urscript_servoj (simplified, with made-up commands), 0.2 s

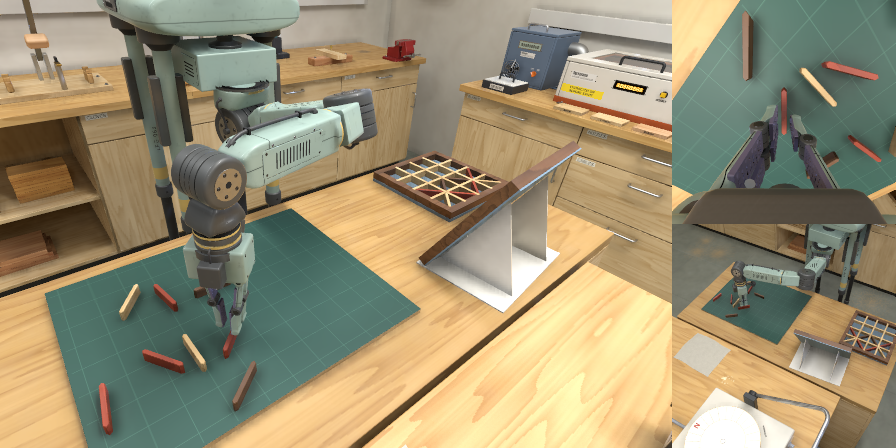R joints -16 108 89 90 -108 -91 -31, 695 -278 68, 0 0 -100, -69 -73 0, 15. Torso joints 617. Base. Camera 1146 -441 548, -65 53 -55, 61 79 4
servoj([-0.2748, 1.8814, 1.5509, 1.5649, -1.8824, -1.5922, -0.5368])
rq_move(223)
set_torso([0.617])
set_base([0.000, 0.000, 0.0000])

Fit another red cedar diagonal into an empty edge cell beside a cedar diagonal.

servoj([-0.2759, 1.8677, 1.5589, 1.5735, -1.8689, -1.5814, -0.5406])
